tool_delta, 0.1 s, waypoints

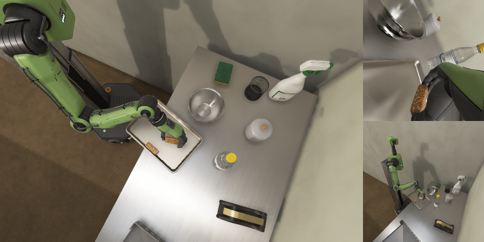R -28 964 173, -9 90 -43, 98 0 -20, 61, tips 15 8 125, 21 85 125, 4 83 126, -12 79 121. Camera 1024, 1 97 26, 100 -1 0

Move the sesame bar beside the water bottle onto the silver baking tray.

R505449513512515528486t500507500i499496500m500498499r500500500
